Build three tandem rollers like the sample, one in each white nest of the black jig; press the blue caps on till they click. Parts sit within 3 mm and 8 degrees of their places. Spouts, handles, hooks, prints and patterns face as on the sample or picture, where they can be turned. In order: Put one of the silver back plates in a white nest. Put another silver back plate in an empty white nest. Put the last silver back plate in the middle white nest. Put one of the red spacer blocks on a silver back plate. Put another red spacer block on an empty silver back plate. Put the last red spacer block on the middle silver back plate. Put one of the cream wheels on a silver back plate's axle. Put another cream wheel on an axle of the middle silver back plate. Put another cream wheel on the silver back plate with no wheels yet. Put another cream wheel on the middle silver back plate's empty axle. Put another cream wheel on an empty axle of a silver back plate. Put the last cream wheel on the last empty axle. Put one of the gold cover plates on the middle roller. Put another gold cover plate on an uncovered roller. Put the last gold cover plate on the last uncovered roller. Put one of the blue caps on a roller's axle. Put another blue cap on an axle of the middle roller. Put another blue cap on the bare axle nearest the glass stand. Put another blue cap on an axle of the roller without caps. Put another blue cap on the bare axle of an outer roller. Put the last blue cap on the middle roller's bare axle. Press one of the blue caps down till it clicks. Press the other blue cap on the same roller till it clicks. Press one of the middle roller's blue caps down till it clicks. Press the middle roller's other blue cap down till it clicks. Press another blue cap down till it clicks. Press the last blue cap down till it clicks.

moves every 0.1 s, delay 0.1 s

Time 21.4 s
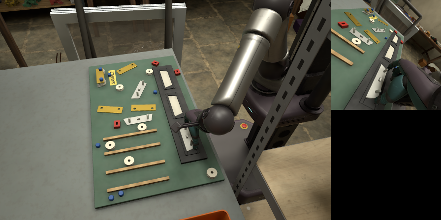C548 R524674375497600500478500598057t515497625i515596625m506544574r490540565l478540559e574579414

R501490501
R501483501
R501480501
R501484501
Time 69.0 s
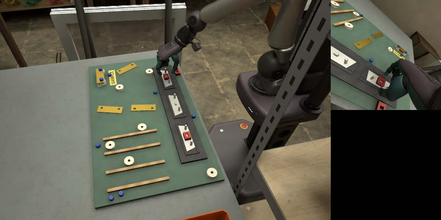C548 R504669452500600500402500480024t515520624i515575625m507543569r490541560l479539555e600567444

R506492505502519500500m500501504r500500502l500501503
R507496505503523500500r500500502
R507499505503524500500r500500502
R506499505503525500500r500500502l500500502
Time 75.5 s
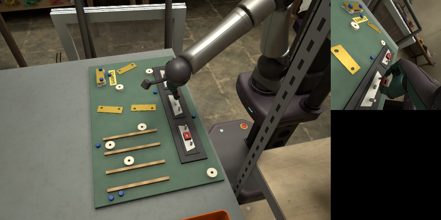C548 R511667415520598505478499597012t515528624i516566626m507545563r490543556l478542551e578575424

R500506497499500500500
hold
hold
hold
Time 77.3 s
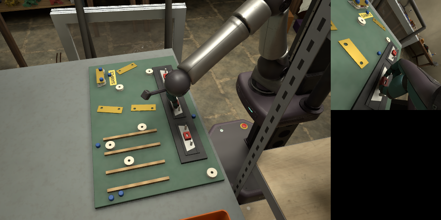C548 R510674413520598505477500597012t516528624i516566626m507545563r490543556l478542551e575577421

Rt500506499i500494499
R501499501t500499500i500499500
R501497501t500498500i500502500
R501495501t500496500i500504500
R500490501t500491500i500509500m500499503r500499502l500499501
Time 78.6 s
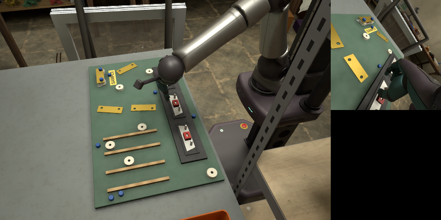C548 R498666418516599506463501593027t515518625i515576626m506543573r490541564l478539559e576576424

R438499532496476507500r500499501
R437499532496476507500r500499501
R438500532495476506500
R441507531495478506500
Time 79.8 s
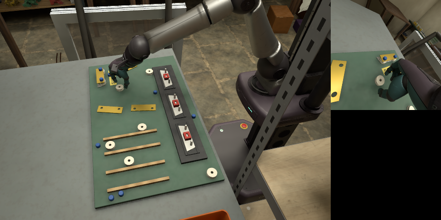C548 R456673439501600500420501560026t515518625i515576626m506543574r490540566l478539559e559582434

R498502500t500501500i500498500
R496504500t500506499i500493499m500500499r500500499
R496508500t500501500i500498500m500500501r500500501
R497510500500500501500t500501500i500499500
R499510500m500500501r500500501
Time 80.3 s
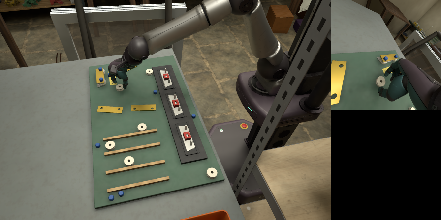C548 R455674439501600500420501560020t515522624i515572625m506543574r490540565l478539559e558583434

R500508500
hold
hold
hold
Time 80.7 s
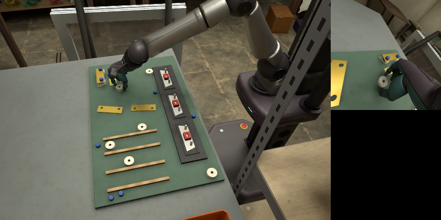C548 R455677439500600500420500560022t515521624i515573626m506543575r490540566l478539559e557584433

hold
R501500500t500505500i500494500
R500501500
Rt500505500i500494500
Rt500505500i500493500
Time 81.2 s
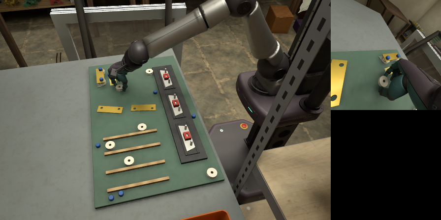C548 R455678438500600500420500560017t515524624i515569626m506543575r490540566l478539559e557584433

R501500501t500503499i500495499r500500499
Rt501507498i501491497m500500498r500500497l501501499
R501498501t501512497i502488496m500500497l501501497
R502495501m500500497r500500497
R503489501m500500497r500500497
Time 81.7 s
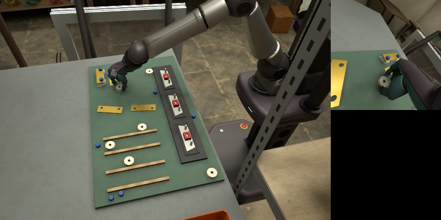C548 R454678439500600500420500560014t515525624i515566625m506543573r490540564l479539558e557584433

R507484501500499500500m500500497r500500497l501500498
R517476502500495500500m500500497r500500497l500500498
R530470503500491500500
R545472505500487500500t501512497m500500497r500500497l500500498
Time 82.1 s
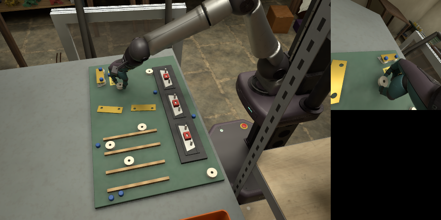C548 R456674439500600500419500559014t515525624i516566625m506543569r490540561l479540555e559582434

R557479507500484500500
R564489508500482500500m500500497r500501497l500501498
R567495508500481500500
R569498508500480499500m500500497l500501498
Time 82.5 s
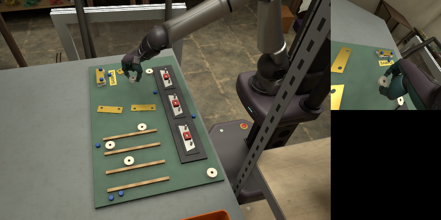C548 R472666440500600500411500546014t515526624i516567625m506543566r490540558l479540553e576573439

R569499508500480499500
R565499507500481499500m500501498r499501499l500501499
R559500507500483500500
R546502506500487500500
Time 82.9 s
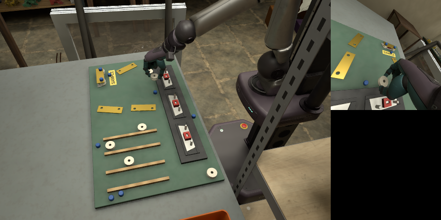C548 R493666443500600500403500525014t515526624i516567625m506544563r490541557l478541551e596568444

R532505504500491500500m500501500r500502499
R518504502
hold
R503501501500499499500
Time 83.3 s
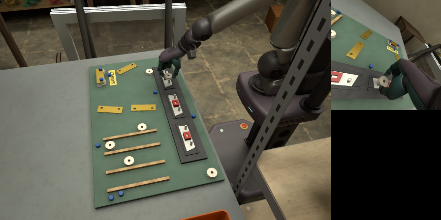C548 R505667444500600500401500514015t515526624i516567625m506545563r490543556l478542551e607567445

hold
hold
hold
hold
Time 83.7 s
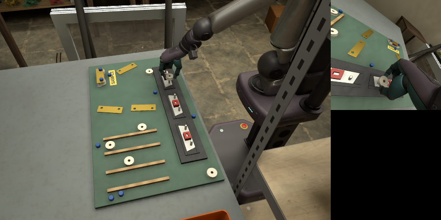C548 R506667444500600500401500513015t515526624i516567625m506545563r490543555l478542551e607567445

R501500500
R501502500500499501500
R501503500
R500503501
R500504501
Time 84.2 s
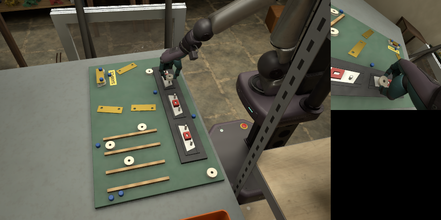C548 R506668444500600500401500512015t515526624i516567625m506545563r490543555l478542551e607567445

R500504501
R501505500
R501505500
R501506500
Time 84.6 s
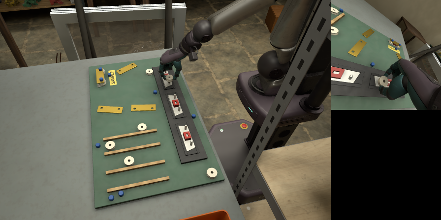C548 R506669444500600500401500512015t515526624i516567625m506545563r490543555l478542551e606567445

R501507501
R500507501
R500507501
R500507500
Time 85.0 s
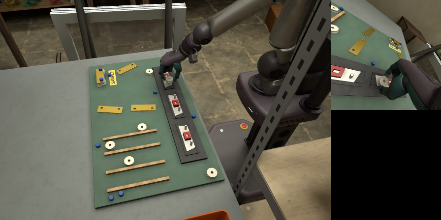C548 R506672444500600500401500512015t515526624i516567625m506545563r490543555l478542551e605567445

R501507500
R501506500
hold
hold
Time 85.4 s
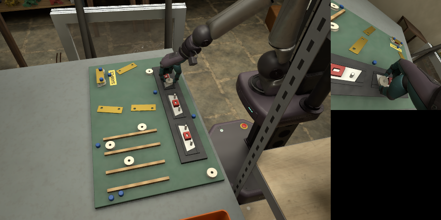C548 R506674444500600500401500512015t515526624i516567625m506545563r490543555l478542551e603567445

hold
hold
Rt501506499i500494499
R500499501t501500500i500499500
R500497501t500498500i500502500
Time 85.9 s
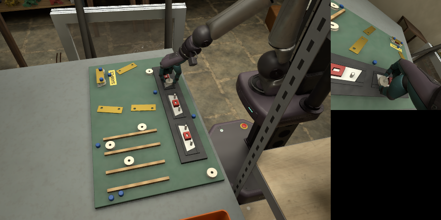C548 R506674444500600500401500512015t515526624i515567625m506545563r490543555l478542551e603567445

R500494501t500496500i501504500
R501489500t499493500i500507500m500499503r500499502l500499501
R500485499t500494500m500499507r500496503l501497503
R497481493500499500500t500496500m500498507r500499505l500499504
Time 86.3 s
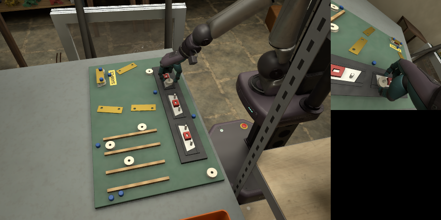C548 R506673444500600500401500512021t515522624i516571626m506545563r490543556l478542551e604567445

R493480484500497500500m500499507r500499504l500499503
R487484469500495500500m500500505r500500507l500501504
R481491455500492500500r500499505l501499504
R477497444500490500500r500500504l501499504
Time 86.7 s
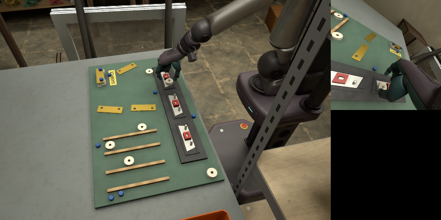C548 R504666438500600500400500509026t515518624i515575626m506543573r490540563l478540556e606567445

R474499438500489500500r500500502
R473499435500489500500
R472499434499489500500
R473500434499488500500
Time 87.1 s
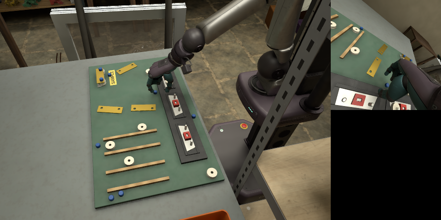C548 R495666419500600501400500497026t515518624i515575626m506543574r490540566l479539559e597568444

R473501435499488500500
R474507438500489500500e457513487
R476514443500490500500
R481519455500492501500
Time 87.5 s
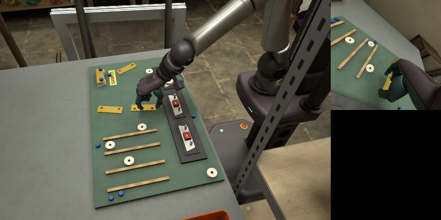C548 R486667398501600501401501484026t515518624i515575626m506543574r490540566l479539559e584570440

R487519468499494501500
R494514482
hold
hold
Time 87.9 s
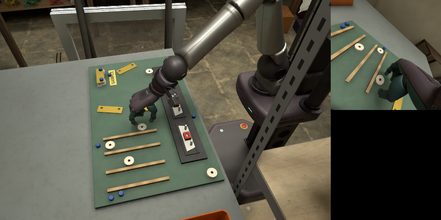C548 R482673387500600500402500478026t515518624i515575626m506543574r490540566l479539559e574574435

hold
hold
R499501499t500503500i500497500
R498503498t500507499i500492499m500500499r500500498l500501499
R497507497t500502500i500497500m500500501r500500499l500501500
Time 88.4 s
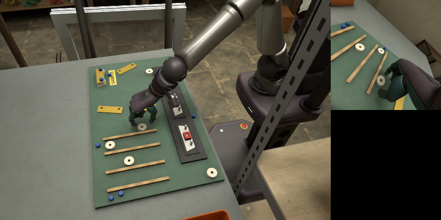C548 R482673387500600500402500478026t515518624i515575626m506543574r490540566l479539559e573575435

R498509498t500501500i500501500r500500501l500500501
R499509499m500500501r500500501
R500508500
hold
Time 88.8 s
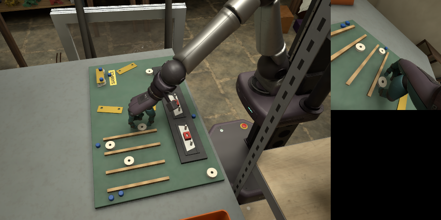C548 R481676386500600500402500478021t515521624i515573626m506543574r490540566l478539560e571576433

hold
hold
hold
R501500501t500505500i499495500
hold
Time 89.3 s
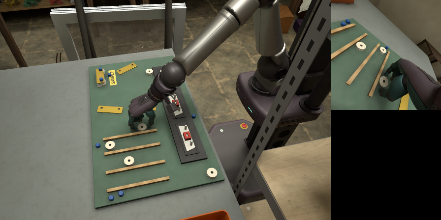C548 R481678386500600500402500478022t515521624i515573626m506543574r490540566l478539560e570576433

Ri500495500
Rt500504500i500494500
Rt500501500i500497499
Rt501505499i501493498m500500499r500500499l500500498
R501497501t501510497i502490497m500500497r500500497l501500497
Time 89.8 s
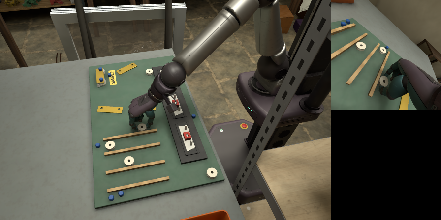C548 R481678386500600500402500478015t515525624i515568626m506543574r490540566l478539560e570576433

R501494501t501512497i502489497
R502488503m500500497r500500497l501501497
R505482507m500500497r500500497
R514474517m500500497l501500498
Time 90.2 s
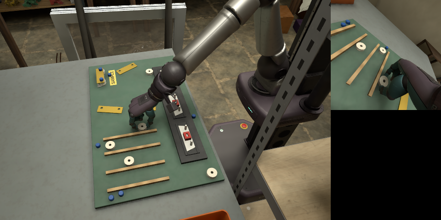C548 R481676386500600500402500478014t515526624i516567625m506543571r490540563l479539557e571576433

R524469528m500500497r500500497l500500498
R534472540
R542481549m500500497r500500497l500500498
R547491554
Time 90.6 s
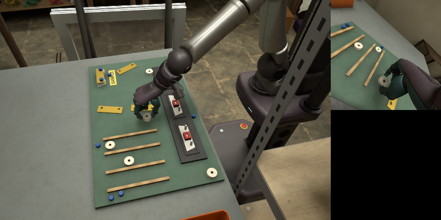C548 R487668393500600500402499478014t515526624i516567625m507543568r490540560l479540554e580571439

R548496556m500500497r500501498l500501498
R547499555
R543500551
R535503541m500501498r499501499l500501499
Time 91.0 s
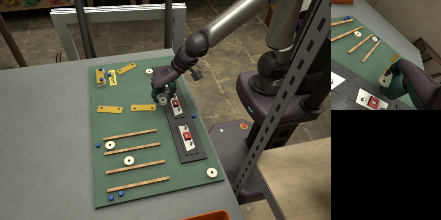C548 R501666410499600500402499478014t515526624i516567625m507544565r490541558l479540552e599567445

R525504529
R514504517
R507503508r500501499
hold
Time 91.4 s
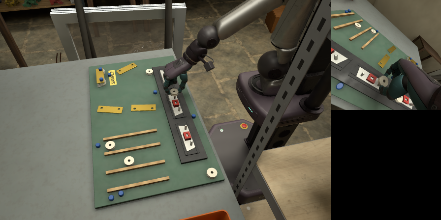C548 R511667421499600500402499478014t515526624i516567625m507544563r490541557l478541551e610567444

hold
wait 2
R500501501
R501502501
R501503501
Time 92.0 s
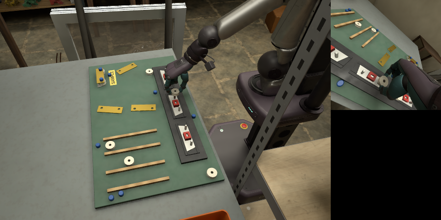C548 R511667422500600500402500478014t515526624i516567625m507545563r490542556l478541551e610567444

R501504501
R500504501
R500504501
R500505501
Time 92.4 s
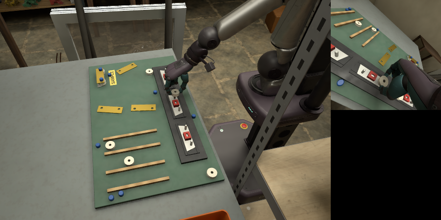C548 R511668422500600500402500478014t515526624i516567625m507545563r490542556l478541551e609567444

R501506500
R501507500
R501507500
R501507501
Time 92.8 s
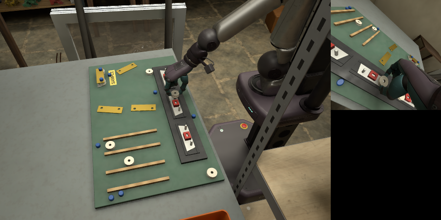C548 R511670422500600500402500478014t515526624i516567625m507545563r490542556l478541551e608567445

R501507501
R501507501t502511498i501490498m500501500r500501499
R500507501
hold
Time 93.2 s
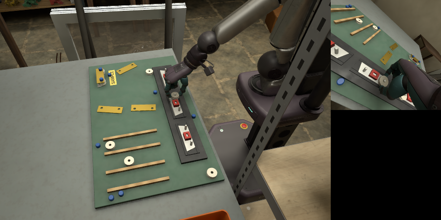C548 R511673422500600500402500478014t515526624i515568625m507545563r490542556l478541551e606567445

hold
hold
R501500500
hold
hold
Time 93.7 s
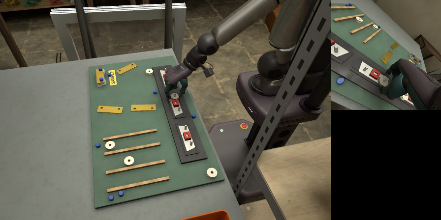C548 R511674422500600500402500478015t516527624i515568625m507545563r490543556l478541551e605567445

hold
R500499501t500505499i501494499
R500498501t500499500i500499500
R500497501t500498500i500502500
R500494500t500496500i500504500
R501489500t500493500i500507500m500499503r500499502l500499501
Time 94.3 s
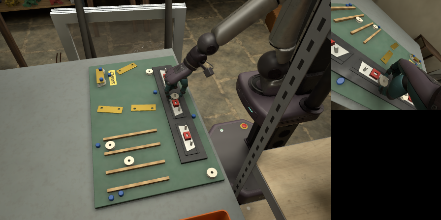C548 R511674422500600500402500478017t516525624i515569626m507545563r490543556l478541551e605567445

R500484499t499494500m500499506r500497503l501497503
R496480492i500503500r500498506l501498505
R490481482m500500506r500499504l500499503
R481485466m500500505r500500503l500500502
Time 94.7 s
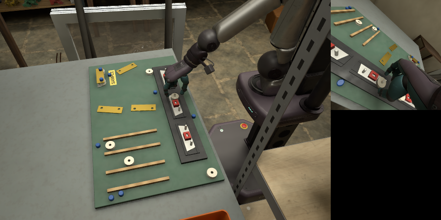C548 R511670421500600500402500478026t516519624i515575626m507544568r490540559l479539554e608567445

R474492453m500499505r500500502l500501503
R468497442r500500502
R465499437500500500500r500500502
R464499434r500500502l500500502
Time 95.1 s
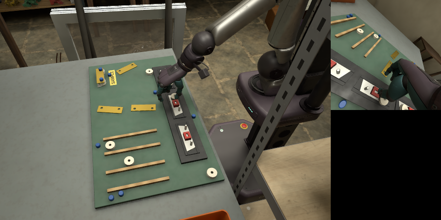C548 R504666408500600500403500478026t515518624i515575626m507543573r490540563l478540557e600567445

R464499434500500500500r500500502
R464499434r500500502
R465500434l501499501
R465500434r500500501
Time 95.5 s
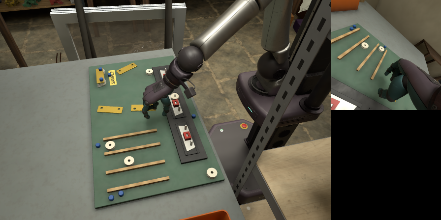C548 R492666387501600501403501477026t515518624i515575626m507543574r490540565l478540559e582571439

R465501435
R466506437
R468513442
R475518454
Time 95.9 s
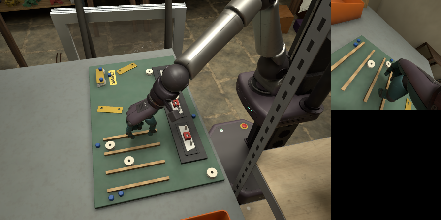C548 R482666369501600501403501478026t515518624i515575626m507543574r490540566l479539560e568578428

R483520468
R491514483
R496508493
hold
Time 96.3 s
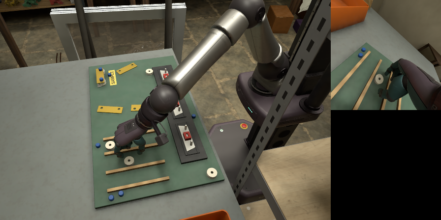C548 R474672354501600501403501478026t515518624i515575626m507543574r490540566l479539560e559586419

hold
hold
R499501499t500501500i500498500e496503501
R498503497t500505499i500494499r500500499l500500499e494504499
R498506497500500501500t500501500i500499500r499500500e494505497
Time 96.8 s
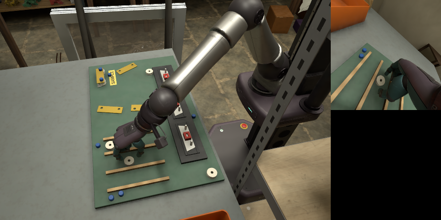C548 R473673353500600500403501478026t515518624i515575626m507543574r490540566l479539560e559587419

R498509497t500505499i500495499
R500509498t500500501i500501500r500500501
R500508500
hold
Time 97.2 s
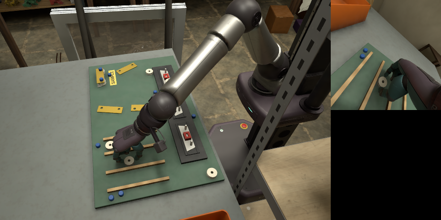C548 R472676351500600501403500477019t515522624i515571625m507543574r490540566l479539559e557589418

Rt500499500
hold
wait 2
R501500501t500506500i500496500
hold
